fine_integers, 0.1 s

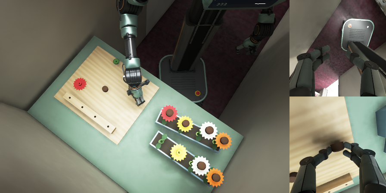R 345 -396 48, 22 3 -98, 80 56 20, 27, tips 0 -22 146, 12 22 147, -12 21 146. L 54 254 12, 0 3 -100, 1 -100 -3, 39, tips 0 29 145, 12 -28 147, -12 -28 147. Base. Camera 626 -365 1168, -25 1 -97, 2 100 1
34545,-39632,4767,13798,26099,1871,2685,0,-2244,14553,1151,2218,14714,-1152,2085,14592,5430,25373,1184,-31132,-175,-57,3946,0,2878,14545,1151,-2779,14673,-1152,-2779,14673,0,0,0

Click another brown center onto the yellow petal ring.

34250,-39389,4796,13124,24782,774,1153,0,-1983,14496,1151,1709,14601,-1152,2096,14586,5434,25372,1183,-31135,-176,-61,3966,0,2942,14614,1152,-2798,14701,-1152,-2798,14701,2,-4,-2
